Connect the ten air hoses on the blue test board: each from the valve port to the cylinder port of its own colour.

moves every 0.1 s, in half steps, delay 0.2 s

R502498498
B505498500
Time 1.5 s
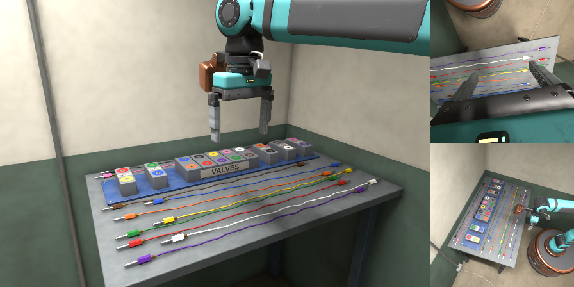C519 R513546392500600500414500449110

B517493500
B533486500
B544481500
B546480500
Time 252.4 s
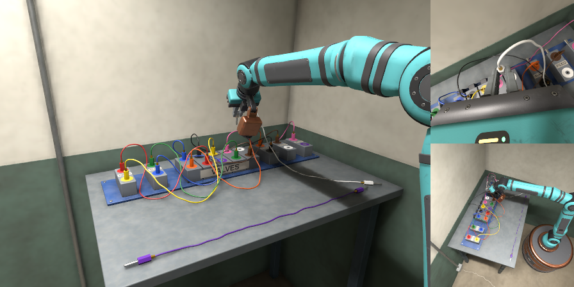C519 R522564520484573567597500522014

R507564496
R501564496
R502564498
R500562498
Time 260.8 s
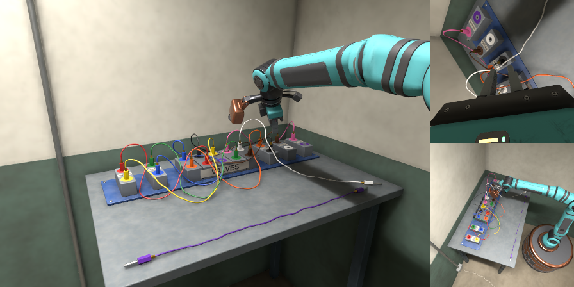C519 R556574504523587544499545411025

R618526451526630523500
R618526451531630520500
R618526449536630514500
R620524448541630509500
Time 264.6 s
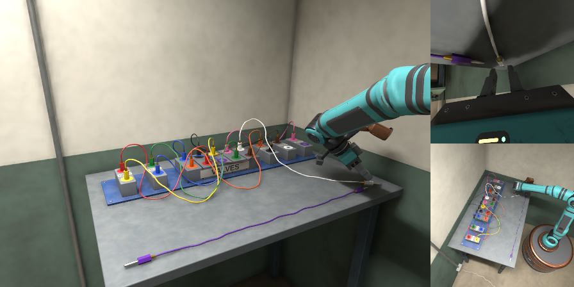C519 R630606473572568486518500598025

R500510498
R500504498
hold
hold
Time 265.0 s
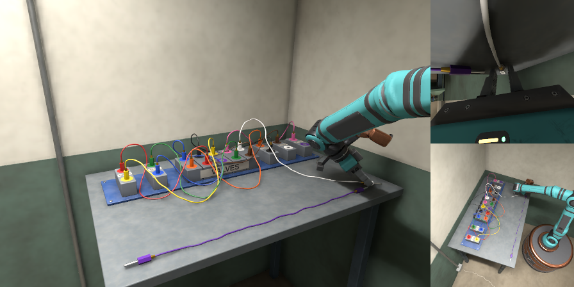C519 R631611472572568486518500598025

R500498498500500500476
hold
hold
hold
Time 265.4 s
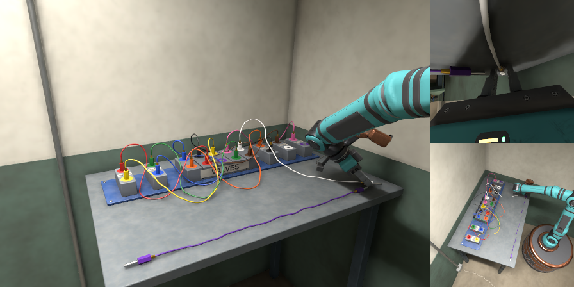C519 R631612472572568487518500598023

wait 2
R496488499503500503500
R492476500502500508500
R482452502504502516500
R473434508505502523500
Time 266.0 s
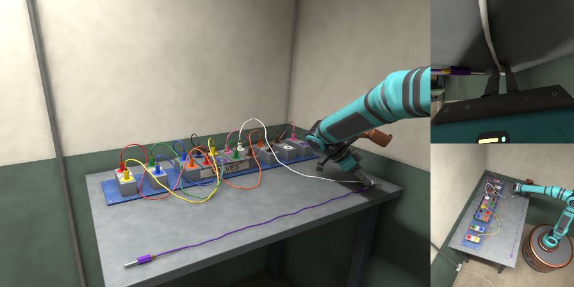C519 R631611472572568486518500598014

R462418521507502531500
R452412533509502539500
R445412547510504543500
R441416556511504547500
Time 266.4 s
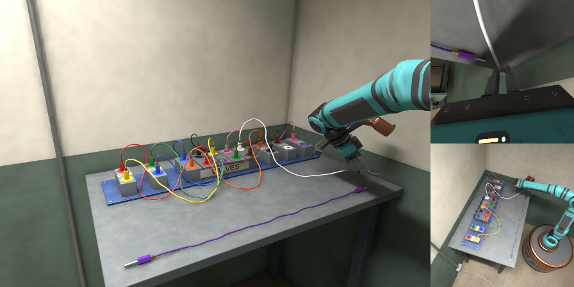C519 R626600475561578488519500598014

R438420563511504547500
R437422565511504547500
R437424565511504547500
R438428563513504546500
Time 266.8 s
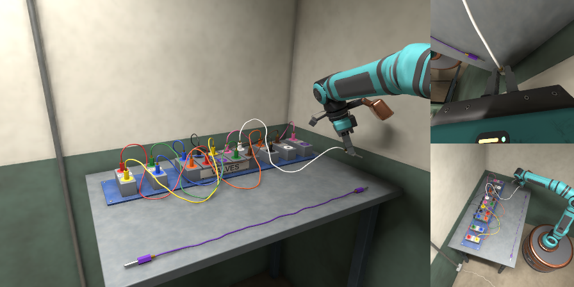C519 R616586485537592492521500598014

R438436563513504548500
R438440563513504548500
R438448563513504548500
R438454563513504546500
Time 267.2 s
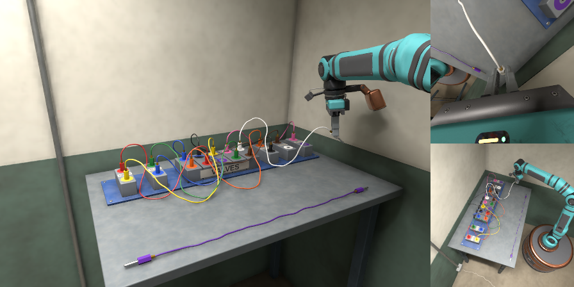C519 R605574496510599498524500597014

R438460561513504546500
R438464561513504548500
R440470561515504548500
R440474561515504548500
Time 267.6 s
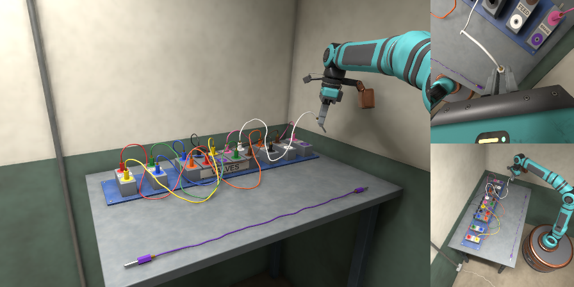C519 R594567507483598505526500597014

R440478561514504546500
R440480561514504546500
R443488558514504544500
R450500550511504541500
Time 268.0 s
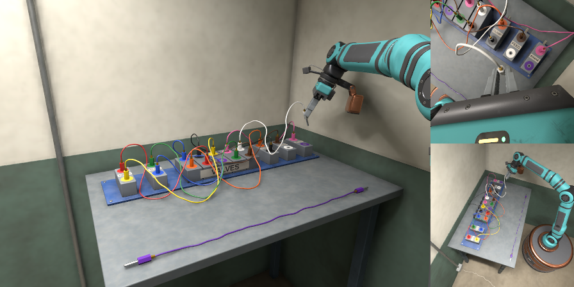C519 R584562518457589513528500596014

R460526540509504533500
R473550525507502523500
R484570512
R493578504
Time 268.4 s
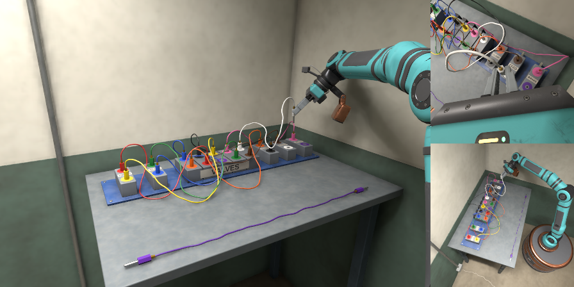C519 R576563527438576519530500596014

R498580498
R498574498
R499558496
R499540496
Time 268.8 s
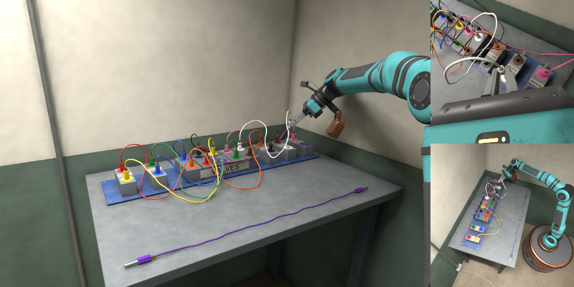C519 R574577528435573521530499595014

R501520496500500500500
hold
hold
R500496498
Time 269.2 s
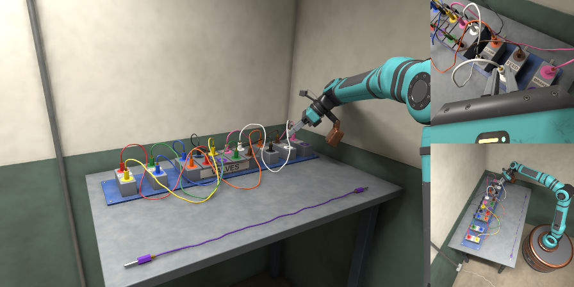C519 R574584528435573520530500595014

hold
hold
hold
R500504498
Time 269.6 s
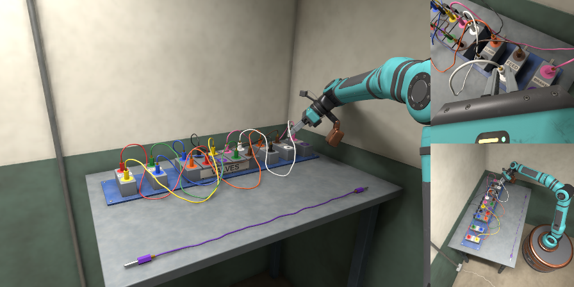C519 R575584528435573520530500595014

R498512498500500502500
R498522498
R498526498
R500526498
R500528498
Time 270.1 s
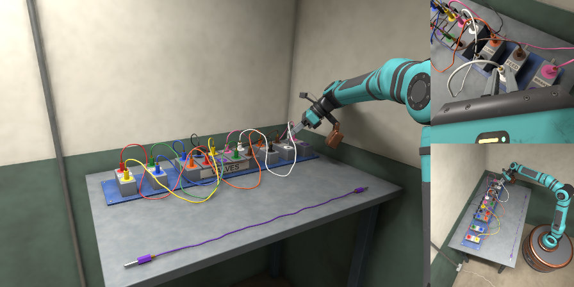C519 R574586529435573520530500595014

R500528498
R500530498
R500532498
R498538498498500498500
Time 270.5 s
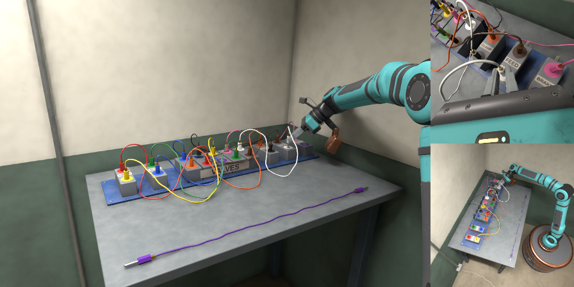C519 R574592529434573520530500595014

R498538498497502497500
R498542498496500493500
R498534498
R498532498
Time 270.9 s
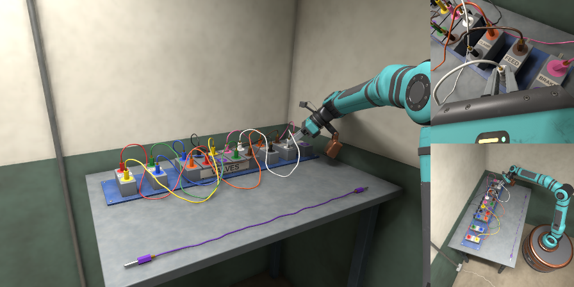C519 R574596529434572521530500595014

R496534499496500493500
hold
R496530499
hold
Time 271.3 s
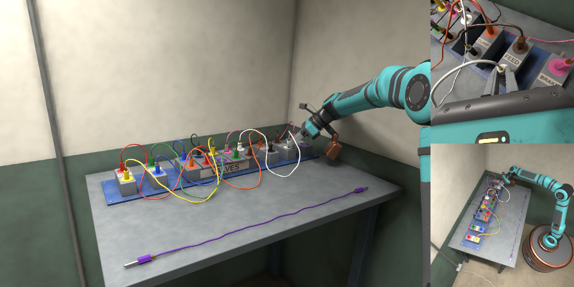C519 R574597529434572521530499595015

hold
R498512498497500497500
R498498498498500500500
R498494498
R498494498500500500510
hold
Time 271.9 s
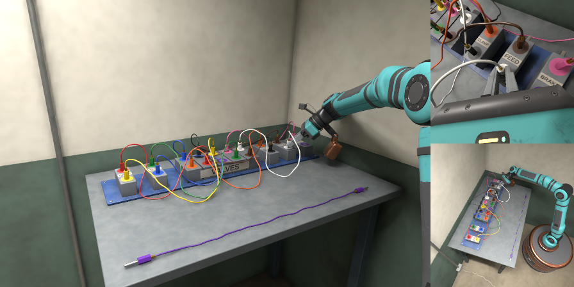C519 R574597529434573520530500595014

R499492496
R505478495
R511462493
R519434492
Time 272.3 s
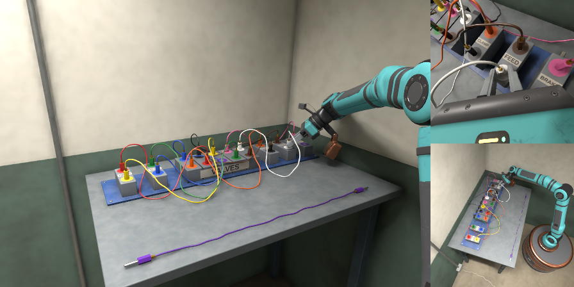C519 R574597529434573520530500595024

R524412486502498500500
R522392479503494497500
R516382470507488496500
R494384454515478493500
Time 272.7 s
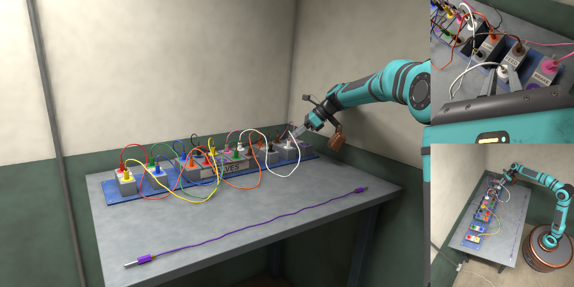C519 R577588528434573520530500595024

R472394439523466491500
R445400420530454489500
R427406406539444489500
R415410394543436492500
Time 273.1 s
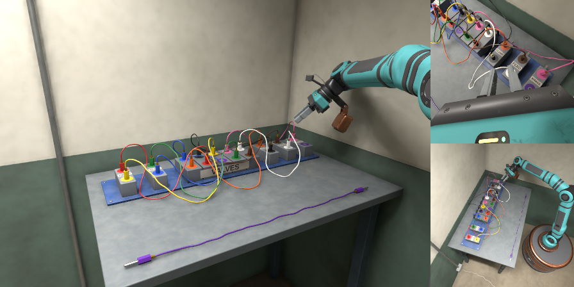C519 R576567520435574518516490598024

R409416387548430493500
R404428382550426495500
R401438379552424494500
R396448374555422498500
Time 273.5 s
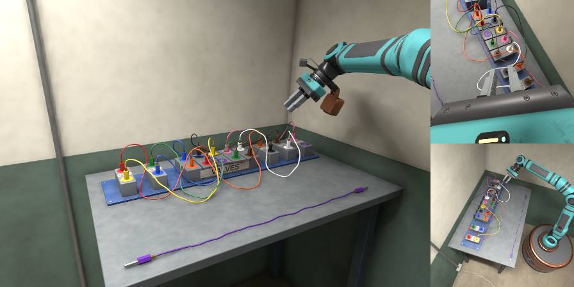C519 R562552502433573512478465591024

R395458372555422500500
R395468370556422502500
R395478370556422502500
R392488368556420504500
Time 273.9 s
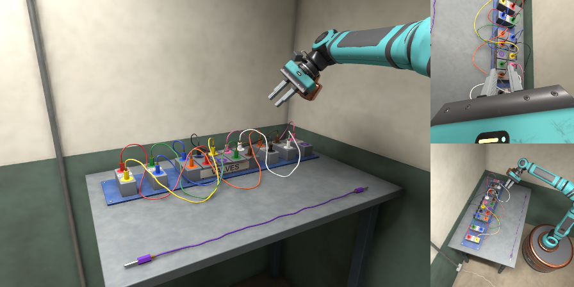C519 R544544481431572504442441556024

R392496368556420504500
R394508368555422506500
R395516370555422508500
R397526370554424510500
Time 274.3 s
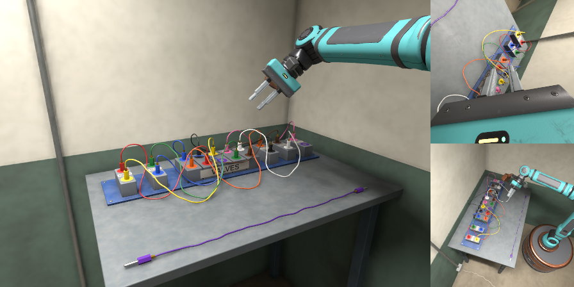C519 R526542459430571495429430501024

R397534371554424510500
R402542373552426513500
R404550374552426513500
R405558378550430513500
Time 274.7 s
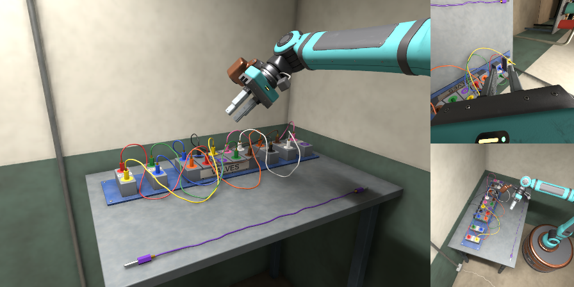C519 R508547436431571486444435448024

R407566379549432516500
R410574383547434516500
R414582384545434517500
R418592389543438517500
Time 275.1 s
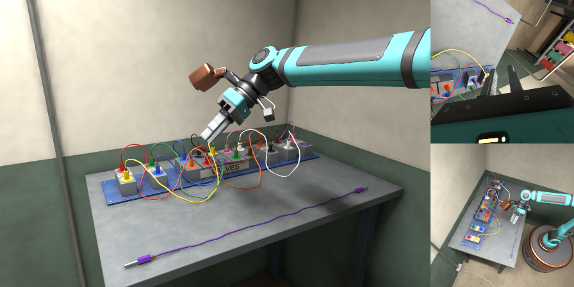C519 R492557415433571478479454414024

R421600395540440515500
R425604402537444518500
R430604407533448517500
R437604420527458519500
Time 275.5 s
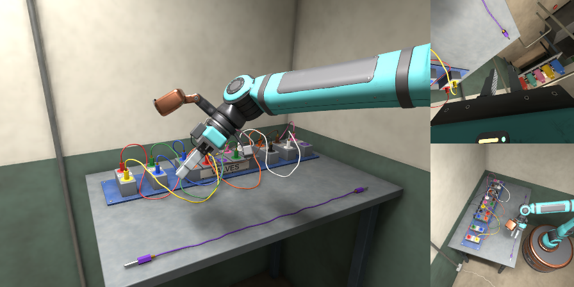C519 R478573396435571472517478404024

R444602433520466516500
R456594450513478513500
R466582467506486509500
R479558480
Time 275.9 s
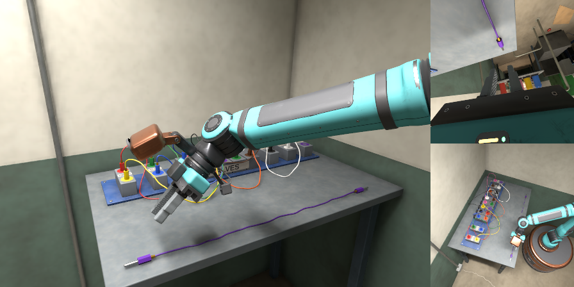C519 R467591383436570467542496409024

R488536490500498502500
R497516495
hold
hold
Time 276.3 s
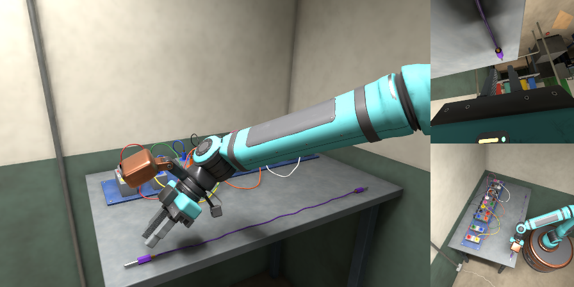C519 R463601379435568466546499411024

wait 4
R502498502
hold
hold
hold
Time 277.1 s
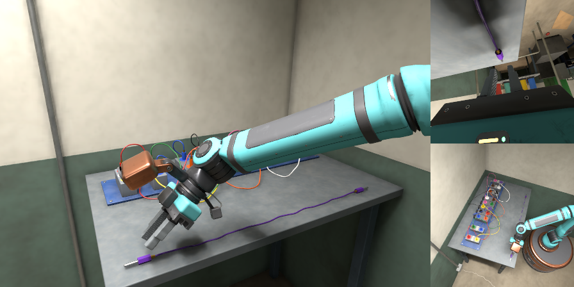C519 R463601379435568466546499411024

R500504498
R497512497
R495524495
R493532495
R493536495
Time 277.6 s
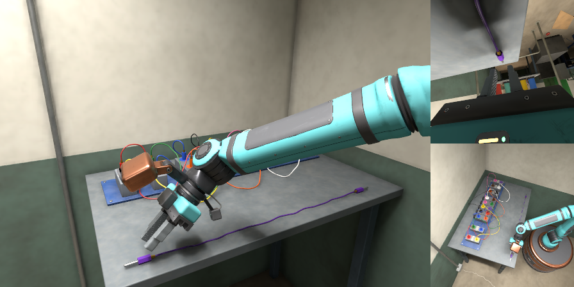C519 R462603379435568466546499411024

R495536495
R497528497502498502500
R500520498
R500510500
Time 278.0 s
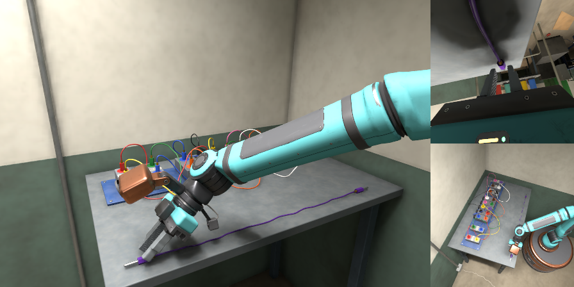C519 R461609379435568466546499411024

R502506500
hold
hold
R502498500
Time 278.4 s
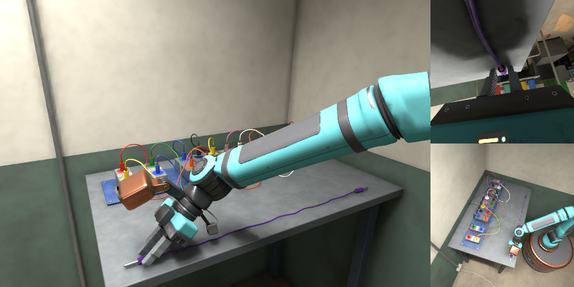C519 R460612378435568466547500412024

R502498500500500500476
hold
hold
hold
hold
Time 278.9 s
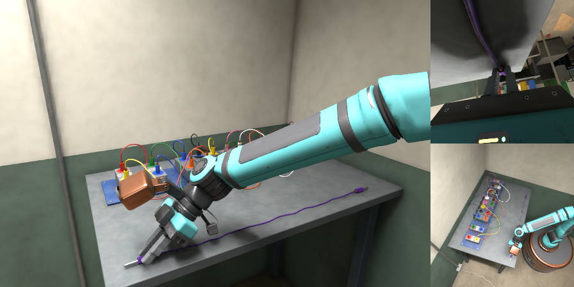C519 R460612379435568466547500412014

hold
R504488499502498498500
R504478501503496493500
R505454503507492486500
R506436509510488481500
R505416521515482476500
R504408538518478471500
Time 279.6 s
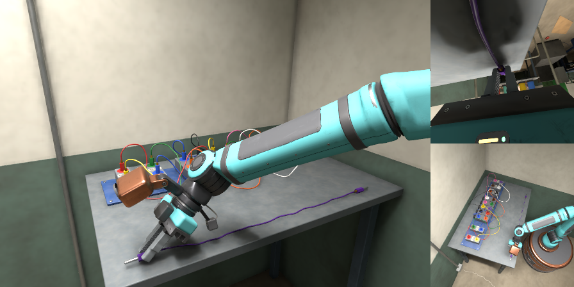C519 R461609379438571466549500413014

R503406557522476468500
R504410573523476466500
R509416586525476468500
R518420596528476469500
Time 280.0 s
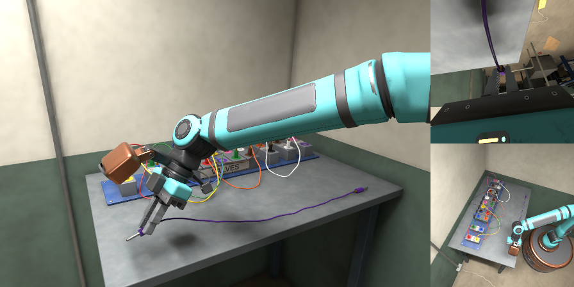C519 R461594384455583467559500419014

R532428606528476471500
R544434611529476473500
R555440617527476473500
R560446620529476475500
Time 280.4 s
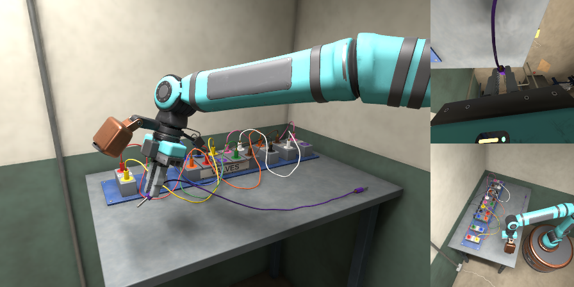C519 R463582398473593475568500427014

R563448623529478475500
R565452623532476476500
R565456625534476476500
R563460625534476478500
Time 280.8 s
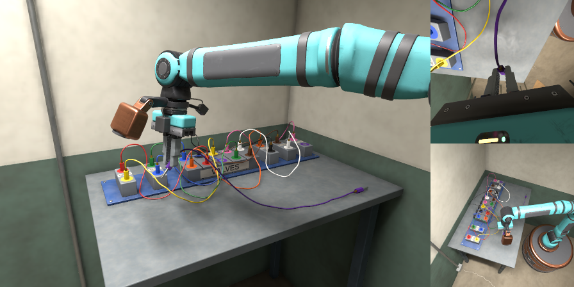C519 R473571421492599490579501439014

R563464623536476478500
R560472622536476479500
R557478618539474481500
R557484614539474483500
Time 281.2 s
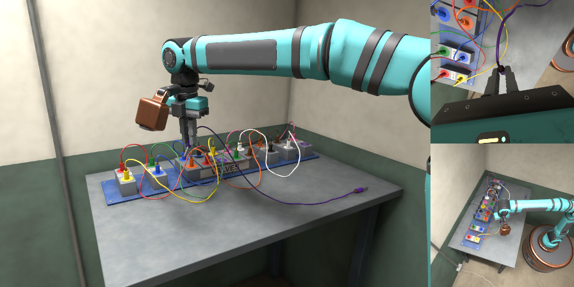C519 R483564442505599509587500450014

R554488613540474485500
R554492611540474485500
R551496609540474487500
R550500605541474489500
